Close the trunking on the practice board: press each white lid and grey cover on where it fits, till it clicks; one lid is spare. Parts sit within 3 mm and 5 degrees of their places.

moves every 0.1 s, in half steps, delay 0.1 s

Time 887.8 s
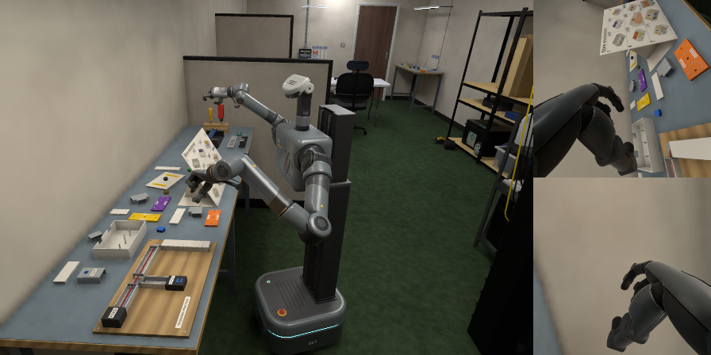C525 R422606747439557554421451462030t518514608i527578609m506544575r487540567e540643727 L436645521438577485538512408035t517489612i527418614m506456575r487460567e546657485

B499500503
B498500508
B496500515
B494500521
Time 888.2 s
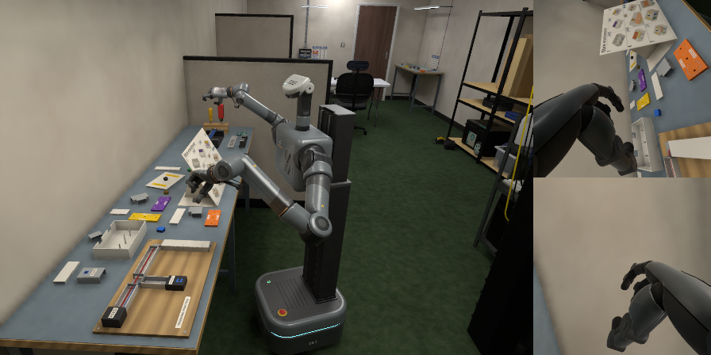C525 R421606746438557554422451462030t518514608i527578609m506544575r487540567e540643727 L437646521438577484538512408035t517489612i527418614m506456575r487460567e547657485

R500498498 L502500498 B492500527
B490500532
R500500498 L502500498 B488500538
B487499543
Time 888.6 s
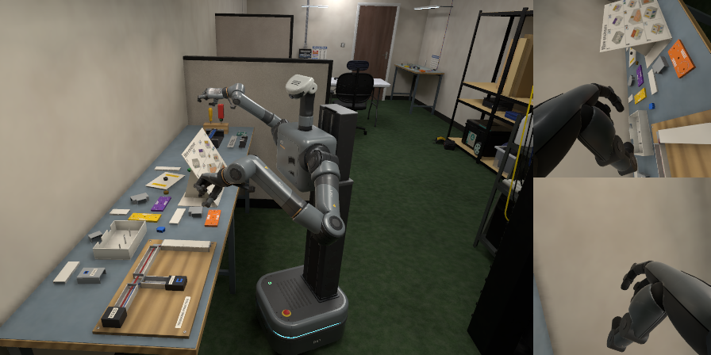C525 R414606737434557549425451456030t518514608i527578609m506544575r487540567e534643727 L447646513439577480545512412035t517489612i527418614m506456575r487460567e559657486

B485499548
R500500498 B484499552
B483499556
L502498500 B481499560
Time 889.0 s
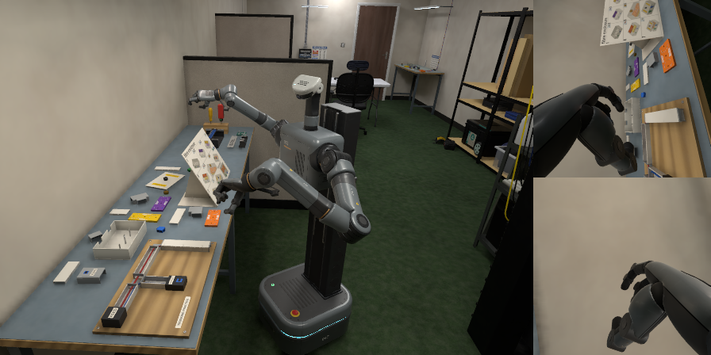C525 R403606717428557539432451446030t518514608i527578609m506544575r487540567e523643724 L468646500443577471557512419035t517489612i527418614m506456575r487460567e583657490

B479499565
R502498500 L502500502500498500500 B479499569
L502500502 B478498573
B477498576
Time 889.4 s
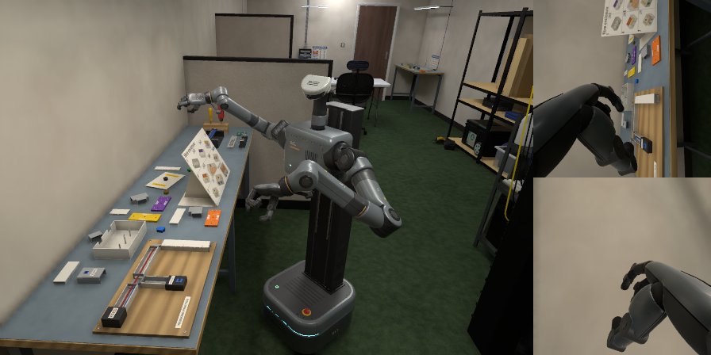C525 R393606689422557525443451434030t518514608i527578609m506544575r487540567e510643719 L499646489449577461572512432035t517489612i527418614m506456575r487460567e613657501

B476498578
R500500500 B475498580
B474498582
L502498500 B474498584
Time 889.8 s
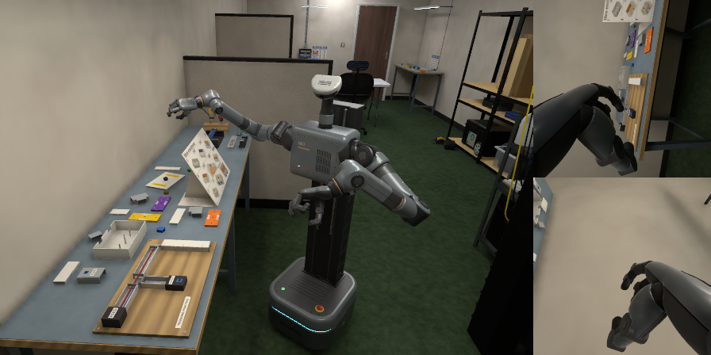C525 R388606652418557506460451422030t518514608i527578609m506544575r487540567e495643709 L539646483460577450586512451035t517489612i527418614m506456575r487460567e647657521

B474498584
L500500500 B474497585
B474497585
B473497585
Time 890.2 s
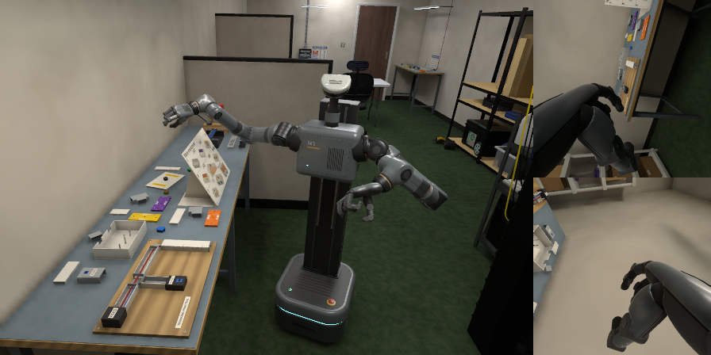C525 R394606613420557485482451415030t518514608i527578609m506544575r487540567e481643695 L582646487474577441596513474035t517489612i527418614m506456575r487460567e677657552

B474497582
B474497582
B475497581
B475498580
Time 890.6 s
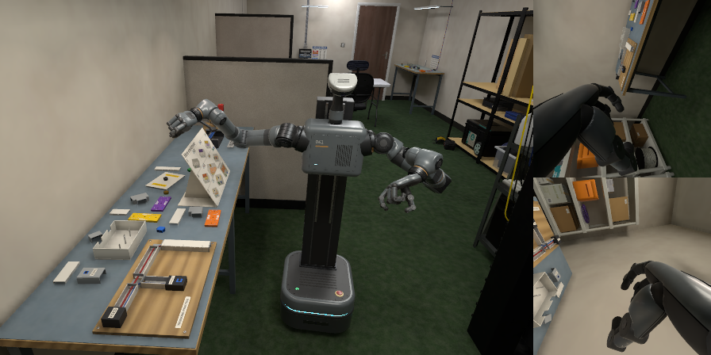C525 R409606575426557464504451413030t518514608i527578609m506544575r487540567e472643677 L623646503490577437599513500035t517489612i527418614m506456575r487460567e698657590

B475498578
B476498576
B478498574
B479498569
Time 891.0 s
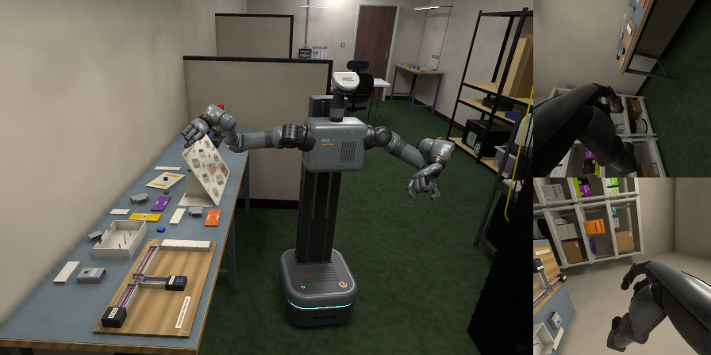C525 R431606545437557448525451416030t518514608i527578609m506544575r487540567e468643660 L657646526506577436596513524035t517489612i527418614m506456575r487460567e708657629

B480498566
R498500500 B481498562
R498500502 L498500500 B482498558
B483498554
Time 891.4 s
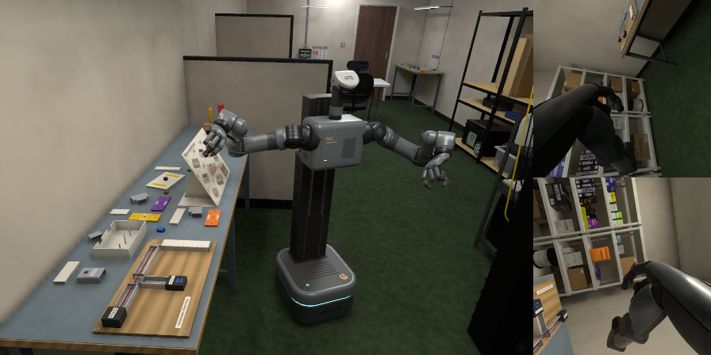C525 R455606525449557436541451423030t518514608i527578609m506544575r487540567e468643644 L680646552519577439590513543035t517489612i527418614m506456575r487460567e710657663

B485498550
R498500500 B486498545
L500500498 B488498540
B490499534
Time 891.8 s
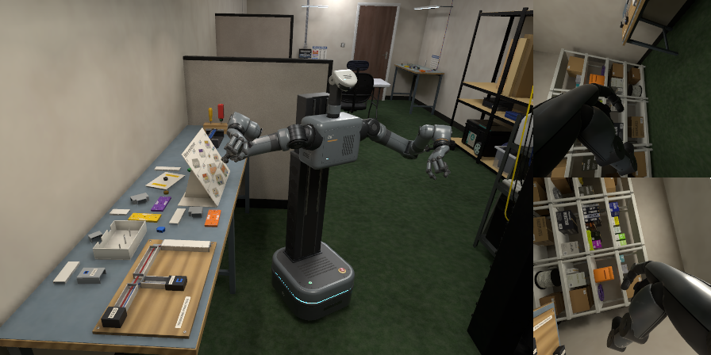C525 R475606513459557429553451431030t518514608i527578609m506544575r487540567e471643633 L694646574528577442582513556035t517489612i527418614m506456575r487460567e706657688

B492499528
L500500498 B493499524
B495499519
R498500500 L500500498 B496499513
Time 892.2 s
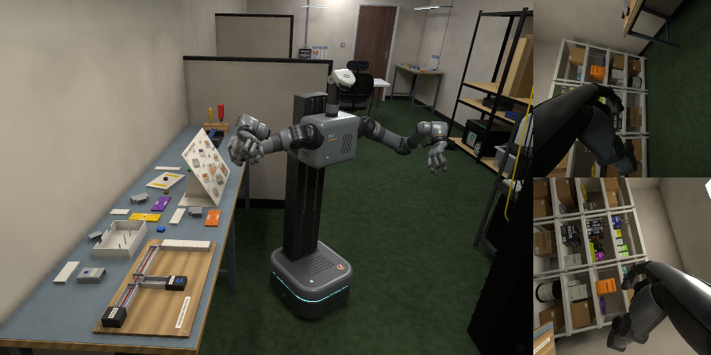C525 R488606508466557426559451435030t518514608i527578609m506544575r487540567e472643627 L700646587533577445577513563035t517489612i527418614m506456575r487460567e702657702

R498500500 L498500498500502500500 B498499508
L498500498 B497499500
B491499489
B481499474
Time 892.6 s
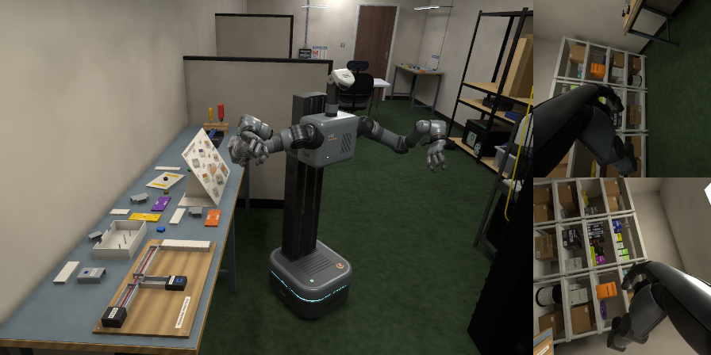C525 R490606507467557425560451437030t518514608i527578609m506544575r487540567e473643626 L701646591533577445576513564035t517489612i527418614m506456575r487460567e701657706

R493498507 L496496503 B471500456
R490498510 B462501438
R489498508 L492494503 B456503425
B450504418
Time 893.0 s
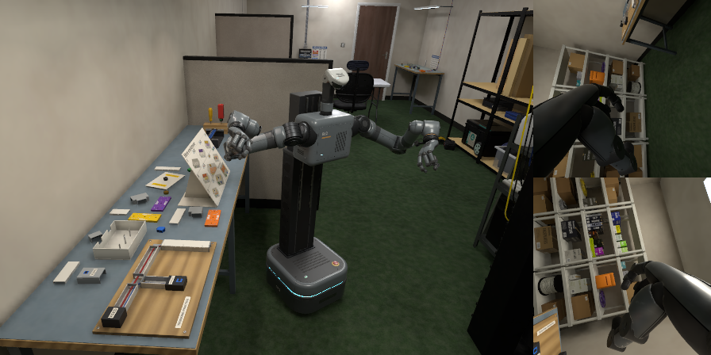C525 R471606524461557428555451432030t518514608i527578609m506544575r487540567e463644644 L687646591529577443581513558035t517489612i527418614m506456575r487460567e696657706

R499498504 L498500500 B445505414
B442506414
R501496506498502500500 B441506413
B442507417
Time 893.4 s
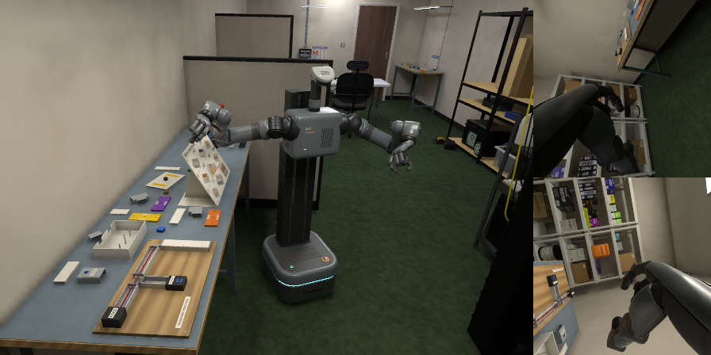C525 R427607573446557438538451421030t518514608i527578609m506544575r487540567e447644692 L653646588515577438592512538035t517489612i527418614m506456575r487460567e688657698

R502498500500500500500 B445506423
B449506430
R506498497 L504502499 B455505441
R504500497 B462504452
